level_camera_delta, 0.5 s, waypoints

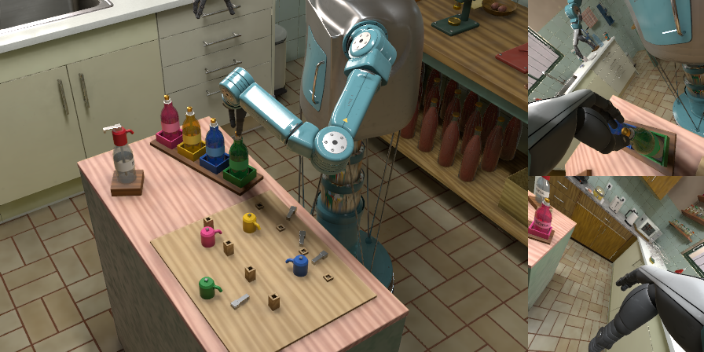R -165 973 2056, 0 100 0, -98 0 -20, 96, tips 15 -12 123, 21 106 124, 4 106 125. L -71 1025 1459, 0 100 0, 21 0 -98, 23, tips 15 -28 125, 24 -65 126, 6 -66 125. Base. Camera 2098, 0 63 77, 100 0 0

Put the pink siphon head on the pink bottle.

R500500500 L480493432500477500526t500513499i499486499m500487500 B500500500
